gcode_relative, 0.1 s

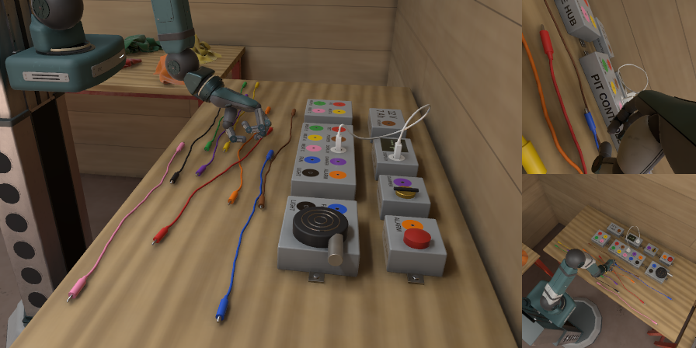R 543 -136 41, 26 -39 -88, 96 16 22, 7, tips 17 31 106, 18 63 108, 6 44 74. Base. Camera 689 -1125 481, -11 88 -46, 99 12 0

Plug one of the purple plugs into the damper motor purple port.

G91 G1 X-6.2 Y29.4 Z0.0 A4.9 B-0.2 C-0.8 S8.3
